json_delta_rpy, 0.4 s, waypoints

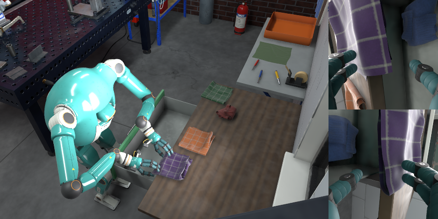R 502 -134 768, 85 23 -47, 45 12 88, 60, tips 0 -41 146, 12 36 147, -12 37 147. L 511 -2 761, 77 -27 -58, -55 17 -82, 81, tips 0 49 146, 12 -49 147, -12 -49 147. Base. Camera 958 -872 2078, -32 64 -70, 91 42 -4

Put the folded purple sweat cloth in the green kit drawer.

{"right": {"position": {"x": 3.6, "y": 1.6, "z": 4.1}, "rotation": {"roll": 1.0, "pitch": -3.3, "yaw": -1.5}, "thumb": {"thumb_x": 0.0, "thumb_y": 2.0, "thumb_z": 0.0}, "index": {"index_x": 0.0, "index_y": 2.2, "index_z": 0.0}, "middle": {"middle_x": 0.0, "middle_y": 1.1, "middle_z": 0.0}}, "left": {"position": {"x": 1.7, "y": -7.4, "z": 7.0}, "rotation": {"roll": -2.1, "pitch": -5.7, "yaw": -5.0}, "grip": 0.58, "thumb": {"thumb_x": 0.0, "thumb_y": -4.2, "thumb_z": -0.2}, "index": {"index_x": 0.0, "index_y": 6.5, "index_z": -0.2}, "middle": {"middle_x": 0.0, "middle_y": 6.5, "middle_z": -0.2}}, "base": {"forward": 0.2, "left": 0.0, "turn_left": 0.0}}
